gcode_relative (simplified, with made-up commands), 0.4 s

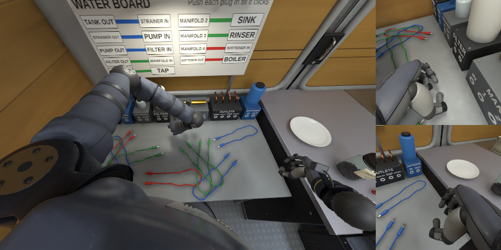R 419 -240 204, 18 47 -87, 93 -36 0, 14, tips 17 26 107, 17 67 107, 6 44 74, -10 40 66, -22 39 60. L 487 266 79, 44 13 -89, 51 -85 13, 11, tips 17 -28 106, 18 -66 107, 6 -43 74, -10 -40 66, -22 -39 59. Base. Head 25 54. Camera 116 32 702, 53 24 -81, 42 -91 0

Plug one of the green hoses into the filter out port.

T1 G91 G1 X0.0 Y0.0 Z0.0 A0.0 B0.0 C0.0 S13.9
T2 G91 G1 X-47.0 Y-86.1 Z-1.1 A5.8 B0.3 C22.3 S13.8
T2 M100 (thumb) 0.0 0.9 0.0
T2 M100 (index) -1.0 -1.2 0.1
